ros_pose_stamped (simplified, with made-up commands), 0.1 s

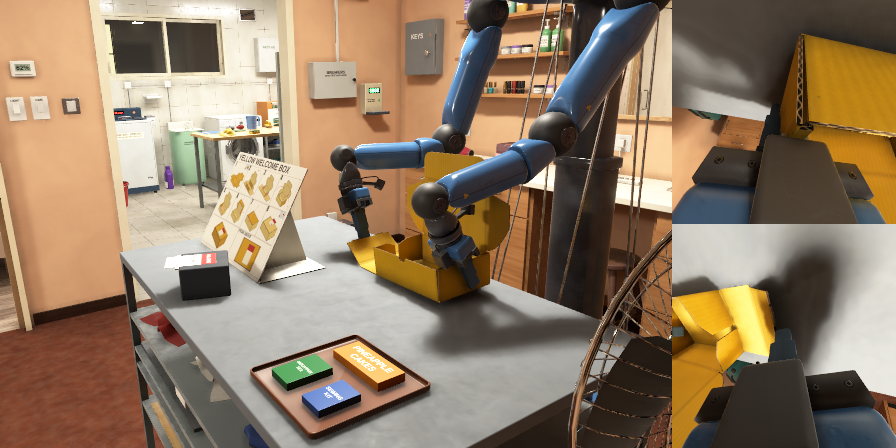R 485 -255 897, 1 43 -90, -3 -90 -43, 0. L 473 122 880, -50 3 -86, -2 -100 -2, 13. Base. Camera 1306 894 1316, -52 -81 -26, -84 54 -3
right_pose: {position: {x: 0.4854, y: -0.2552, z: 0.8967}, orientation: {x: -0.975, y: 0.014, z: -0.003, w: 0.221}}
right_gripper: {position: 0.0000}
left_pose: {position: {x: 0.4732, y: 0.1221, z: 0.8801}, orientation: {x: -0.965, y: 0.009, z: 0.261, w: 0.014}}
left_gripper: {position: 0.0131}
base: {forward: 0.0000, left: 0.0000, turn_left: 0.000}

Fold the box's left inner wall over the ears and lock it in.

right_pose: {position: {x: 0.4856, y: -0.2344, z: 0.9107}, orientation: {x: -0.961, y: 0.012, z: -0.010, w: 0.277}}
left_pose: {position: {x: 0.4746, y: 0.1194, z: 0.8699}, orientation: {x: -0.966, y: 0.009, z: 0.259, w: 0.002}}
left_gripper: {position: 0.0037}
base: {forward: -0.0001, left: 0.0000, turn_left: 0.000}
